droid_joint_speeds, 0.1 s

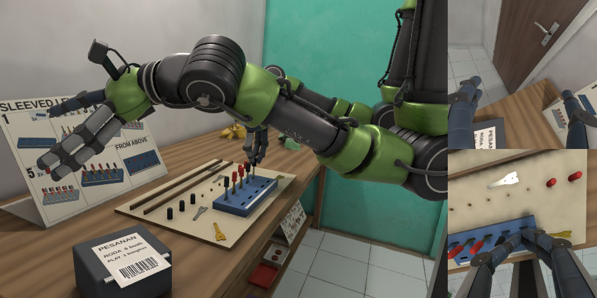R joints -10 -3 114 38 -94 117, 435 -87 96, 0 0 -100, -14 -99 0, 2, tips 0 -10 146, 12 8 146, -12 11 147. L joints 36 -12 128 46 -48 85, 509 474 261, 65 57 -50, 75 -58 32, 126, tips 0 75 145, 12 -74 147, -12 -74 147. Torso joints 647. Base. Camera 109 739 364, 44 -86 -27, -88 -47 4

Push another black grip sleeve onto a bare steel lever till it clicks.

[0.01, 0.03, 0.01, 0.03, -0.09, -0.05, 0.95, 0.000, -0.019, 0.002, 0.000, 0.017, 0.001, 0.000, 0.016, 0.002, 0.00, 0.00, 0.00, 0.00, 0.00, 0.00, 0.00, 0.000, 0.000, 0.000, 0.000, 0.000, 0.000, 0.000, 0.000, 0.000, 0.000, 0.000, 0.000, 0.00]
